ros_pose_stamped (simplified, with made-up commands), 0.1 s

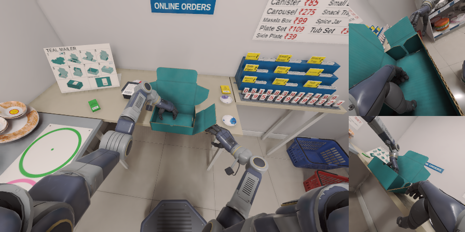R 457 -196 877, 58 37 -73, 61 40 69, 66, tips 15 7 124, 21 86 125, 4 89 125, -12 87 121, -28 89 109. L 596 37 867, -7 -2 -100, -10 100 -1, 58, tips 15 -9 124, 21 -82 125, 4 -82 124, -13 -83 122, -27 -86 109. Base. Head 0 50. Camera 105 -1 1471, 64 0 -77, 0 -100 0
right_pose: {position: {x: 0.4571, y: -0.1956, z: 0.8766}, orientation: {x: 0.444, y: 0.817, z: 0.323, w: 0.178}}
right_gripper: {position: 0.0658}
right_thumb: {thumb_x: 0.0149, thumb_y: 0.0071, thumb_z: 0.1243}
right_index: {index_x: 0.0210, index_y: 0.0864, index_z: 0.1252}
right_middle: {middle_x: 0.0037, middle_y: 0.0895, middle_z: 0.1254}
right_ring: {ring_x: -0.0124, ring_y: 0.0869, ring_z: 0.1214}
right_little: {little_x: -0.0276, little_y: 0.0888, little_z: 0.1093}
left_pose: {position: {x: 0.5964, y: 0.0366, z: 0.8670}, orientation: {x: 0.048, y: -0.998, z: 0.008, w: 0.035}}
left_gripper: {position: 0.0583}
left_thumb: {thumb_x: 0.0150, thumb_y: -0.0086, thumb_z: 0.1239}
left_index: {index_x: 0.0212, index_y: -0.0817, index_z: 0.1250}
left_middle: {middle_x: 0.0040, middle_y: -0.0819, middle_z: 0.1242}
left_ring: {ring_x: -0.0126, ring_y: -0.0830, ring_z: 0.1218}
left_little: {little_x: -0.0270, little_y: -0.0857, little_z: 0.1087}
base: {forward: 0.0000, left: 0.0000, turn_left: 0.000}
head: {pan: -0.002, tilt: 0.874}

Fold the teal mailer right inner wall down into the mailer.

right_pose: {position: {x: 0.4609, y: -0.1960, z: 0.9006}, orientation: {x: 0.438, y: 0.830, z: 0.305, w: 0.161}}
right_gripper: {position: 0.0668}
right_thumb: {thumb_x: 0.0149, thumb_y: 0.0068, thumb_z: 0.1242}
right_index: {index_x: 0.0209, index_y: 0.0870, index_z: 0.1252}
right_middle: {middle_x: 0.0047, middle_y: 0.0895, middle_z: 0.1244}
right_ring: {ring_x: -0.0124, ring_y: 0.0871, ring_z: 0.1214}
right_little: {little_x: -0.0275, little_y: 0.0893, little_z: 0.1094}
left_pose: {position: {x: 0.5925, y: 0.0385, z: 0.8504}, orientation: {x: 0.046, y: -0.998, z: 0.015, w: 0.047}}
left_gripper: {position: 0.0549}
left_thumb: {thumb_x: 0.0150, thumb_y: -0.0126, thumb_z: 0.1246}
left_index: {index_x: 0.0211, index_y: -0.0819, index_z: 0.1254}
left_middle: {middle_x: 0.0041, middle_y: -0.0825, middle_z: 0.1249}
left_ring: {ring_x: -0.0126, ring_y: -0.0831, ring_z: 0.1218}
left_little: {little_x: -0.0279, little_y: -0.0859, little_z: 0.1087}
base: {forward: 0.0000, left: 0.0001, turn_left: 0.000}
